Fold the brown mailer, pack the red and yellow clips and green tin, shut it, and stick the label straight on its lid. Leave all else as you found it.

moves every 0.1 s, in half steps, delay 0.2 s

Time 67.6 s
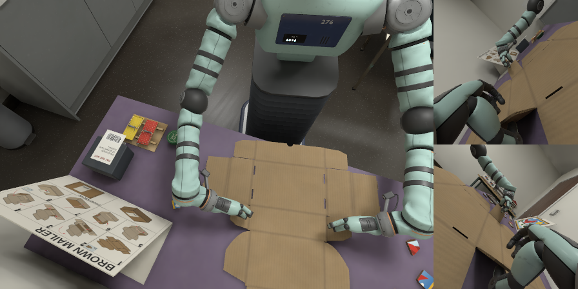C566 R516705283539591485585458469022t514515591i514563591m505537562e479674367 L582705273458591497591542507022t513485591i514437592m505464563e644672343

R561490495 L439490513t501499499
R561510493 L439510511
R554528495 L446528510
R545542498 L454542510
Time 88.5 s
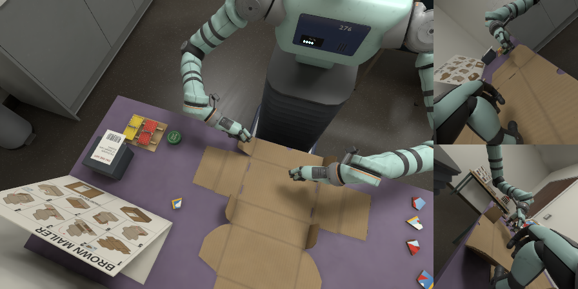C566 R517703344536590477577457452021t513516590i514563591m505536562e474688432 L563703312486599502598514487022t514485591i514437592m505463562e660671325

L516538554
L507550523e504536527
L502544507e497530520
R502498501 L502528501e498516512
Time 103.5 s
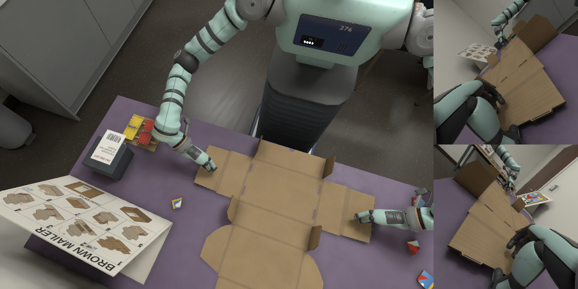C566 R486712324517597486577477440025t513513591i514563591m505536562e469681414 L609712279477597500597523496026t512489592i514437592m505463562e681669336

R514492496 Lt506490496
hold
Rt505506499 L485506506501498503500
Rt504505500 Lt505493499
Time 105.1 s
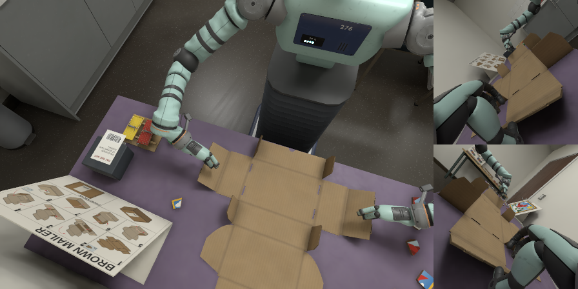C566 R491701323527594479574466442023t513514590i514563591m505536562e469680414 L604701281466594501594534496022t514485590i514437592m505463562e682668336

R507488498500500500500 L492490504
R497482501503500503500 L497480501501500496500t503499502
R480490508504502506500t501501501 L492464506501500485500t501502502
R467502516505502510500t498496500 L482450511499500478500t497506501
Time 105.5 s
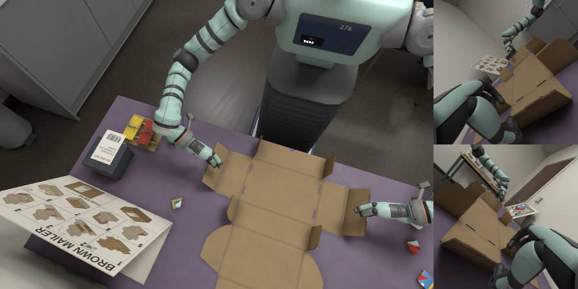C566 R493699322528593478574464443018t515519590i514563591m505536562e469680413 L602699282464593501593536496016t516478589i514437592m505463562e682668336

R460514520509500511500t497495500 L474446515498500474500t496506500
R458518518509500509500t497495499 L473450512498498474500
R473512510504500506500 L485470506499498483500
hold
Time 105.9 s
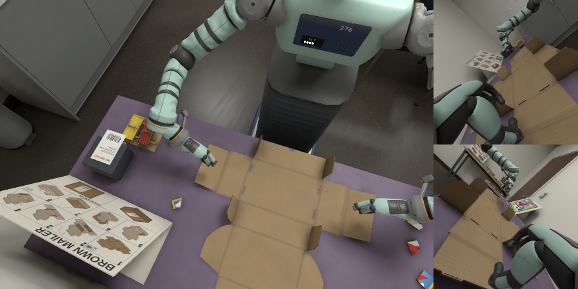C566 R485700325521596484576474440020t515517591i514563591m505536562e466676415 L598688284481598500598519496020t515483591i514437592m505463562e681656329

L501498503
hold
hold
hold
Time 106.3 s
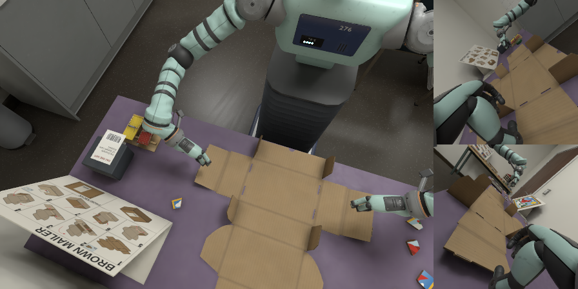C566 R483701326520597485576475440022t513515590i514563591m505536562e465675415 L597686284486599500599514497021t514484591i514437592m505463562e680655328

hold
R501498503 L499498502
R501498503
hold
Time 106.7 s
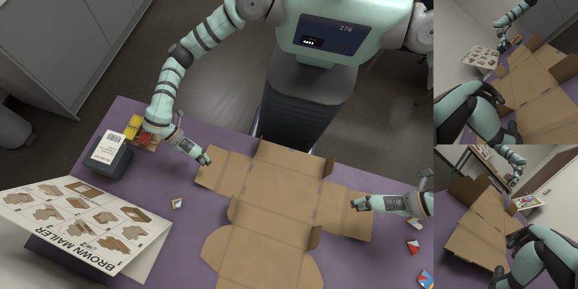C566 R483702326520597485576475440022t513515590i514563591m505536562e465675415 L597686284486599500599514497021t514484591i514437592m505463562e680655328

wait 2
Lt500502504i500496505m500500505
Lt500509510i500488511m499497519
Lt501519513i502479512m498477537
Lt499523509i503481508m498457538
Lt500518504i504489503m499450524
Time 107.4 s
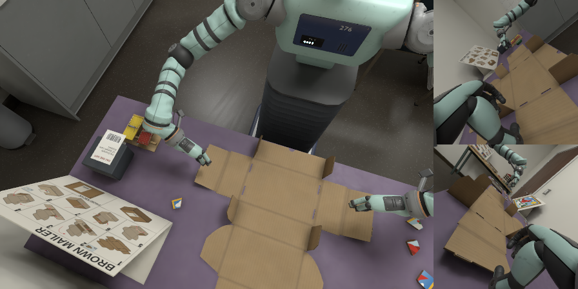C566 R483702326519597485576475440022t513515590i514563591m505536562e465676415 L597686284486599500599514497037t514492600i513425603m504461581e680655328

Lt499509499i503494499m500469507
Lt499504499m500483499
Lm500494499
hold
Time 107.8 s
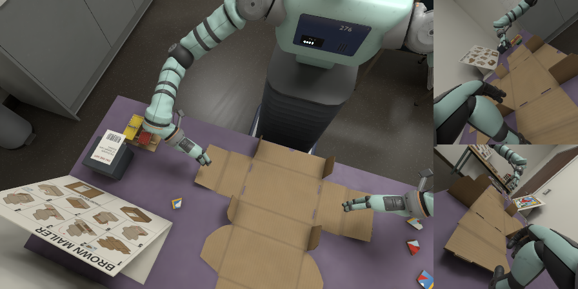C566 R483702326519597485576475440022t513515590i514563591m505536562e465676415 L597686284486599500599514497081t513509604i517413605m503415606e680655328

Rt500500501i500501502m500500501
Rt501495508i500507509m499501512
Rt501486513i501517513m499511529 Li500497499
Rt502478512i502522510m498536540
Rt501480506i504517504m499546531
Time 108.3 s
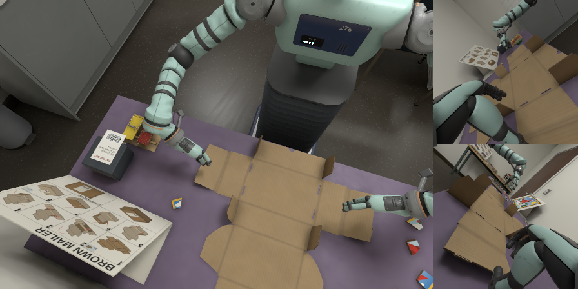C566 R483702326519597485576475440031t514511597i513571600m504537574e465676415 L597686284486599500599514497081t512511603i518414605m503411605e680655328

Rt499487501i503507501m499540515
Rt498494499i503503500m500523502
Rm500512500
hold
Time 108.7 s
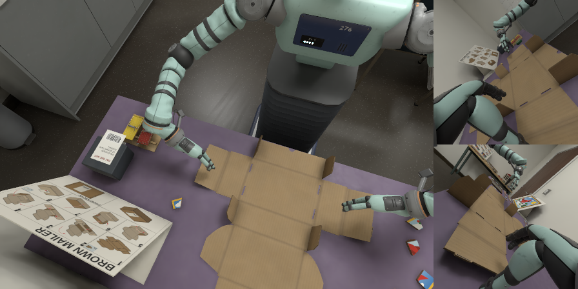C566 R483702326519597485576475440081t514491604i517588605m503581606e465676415 L597687284486599500599514497081t512511603i518412605m503411605e680655328

Ri500501500m500504500
hold
R504492501t500509501i500493501m500496500 L486496510500502500500t500496501i500504500m500505500
R509478497501500503500i500488501m500490500 L453496528499502496500t500495501
R513472494t500508501i500488500m500488500e501496485 L425494541498502493500m500505500
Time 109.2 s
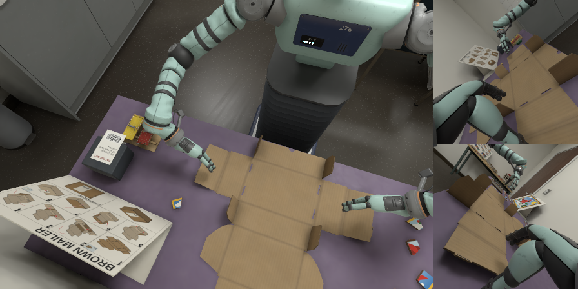C566 R483702326519597485576475440081t513490603i518589604m503589605e465676415 L597687284486599500599514497081t512511603i518412605m503411605e680655328

Rt499506500i500493499m500490500 L413492545500504494500t500494502m500501501
R502494501t499505500i500500499m500495500 L411492544500504494500t500499500i500495498m500501500
Rt500504500i500499500m500499500 L413492545498502493500t500498500m500501500
Rt500502500i499500500m500499500 L415492548500502494500t500493501i500498500m500503500
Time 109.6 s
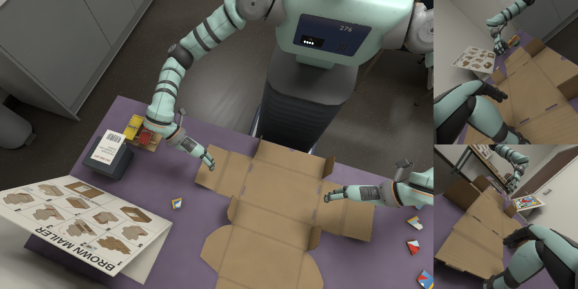C566 R484698325518597486576477440065t513499604i518575605m503578605e465675414 L582686291491600500599509494075t512505604i517419607m503416605e672655323

Ri500499500 L415492546500504494500t500487501i500503500m500505500
L418498542500504494500t500502500i501499499m500499500
L427508537499502496500m500498500
L441528525499502497500
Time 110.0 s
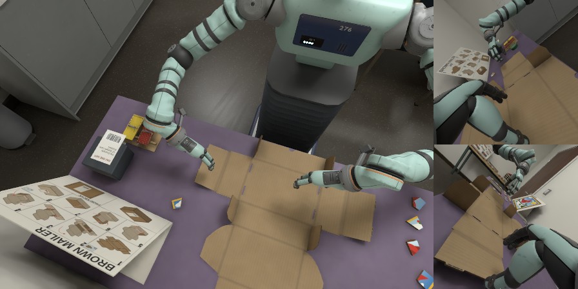C566 R484698325518597486576477440060t513503604i517575605m503576605e465675414 L563685301497600500600503492068t513499605i517418606m503418605e656654317

L459556510
L473578497i500499500
L482588492
L486582491
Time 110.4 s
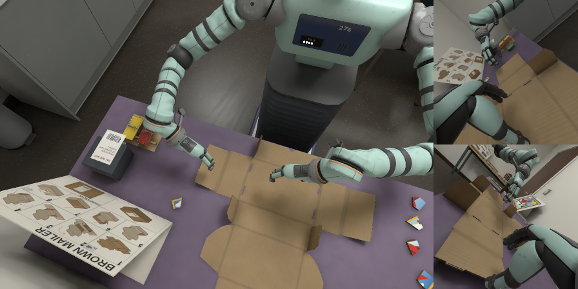C566 R484698325519597486576477440060t513503604i518575605m503576605e465675414 L549693306500600501600500490075t512504605i518417605m503417605e643657316

L495558496
L500538500
L504530499
L504522499
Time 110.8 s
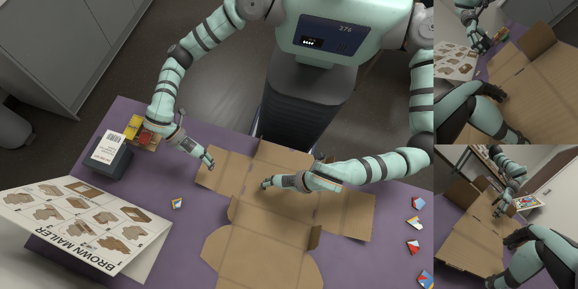C566 R484698325519597486576477440060t513503604i518575605m503576605e465675414 L545710305500600501600500490076t512504605i518416605m503416605e638667320

hold
hold
L504514499
hold
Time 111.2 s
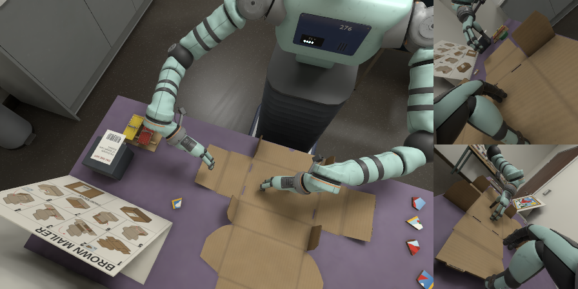C566 R485698325518597485576476440060t513503604i518575605m503576605e465675414 L545713305499600500600501491076t512505605i518416605m503416605e638669321

Lt501500500
hold
R503496497 Lm500499502
hold
R503496499 Lt501499499
